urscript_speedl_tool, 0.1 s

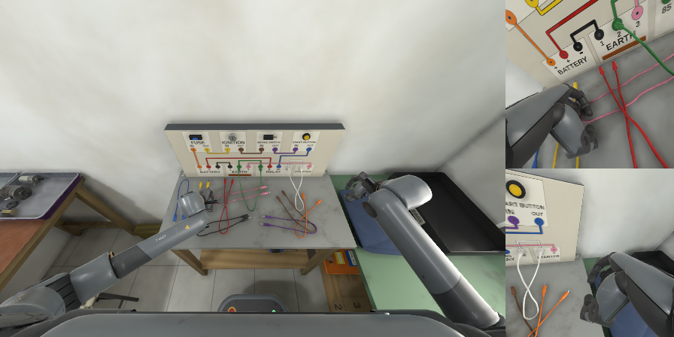R 350 532 345, -36 93 13, 57 11 82, 10, tips 17 28 108, 26 65 109, 6 44 75, -13 40 67. L -193 700 391, 13 99 -1, 26 -4 -96, 6, tips 17 -31 108, 25 -62 109, 6 -44 75, -13 -40 67. Base. Head 0 49. Camera 699, 0 75 66, 100 0 0

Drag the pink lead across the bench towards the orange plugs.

speedl(in_tool([0.000, 0.000, 0.000, 0.00, 0.00, 0.00]), a=5) # right
rq_move(226) # right
set_thumb([0.000, 0.000, 0.000]) # right
set_index([0.000, 0.000, 0.000]) # right
set_middle([0.000, 0.000, 0.000]) # right
set_ring([0.000, 0.000, 0.000]) # right
speedl(in_tool([0.000, 0.000, 0.000, 0.00, 0.00, 0.00]), a=5) # left
rq_move(240) # left
set_thumb([0.002, -0.014, -0.002]) # left
set_index([0.000, 0.000, 0.000]) # left
set_middle([0.000, 0.000, 0.000]) # left
set_ring([0.000, 0.000, 0.000]) # left
set_base([0.000, 0.000, 0.00])
set_head([0.00, 0.00])
